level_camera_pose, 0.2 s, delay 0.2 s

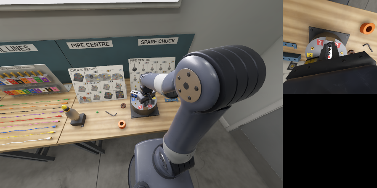R 31 549 365, 0 100 -1, -82 -1 -57, 14. Base. Head -5 50. Camera 699, 0 77 64, 100 0 0
R508637341500600499418499443014 B500500500 E500500

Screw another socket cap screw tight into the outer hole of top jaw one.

R508637341500600499416500446024
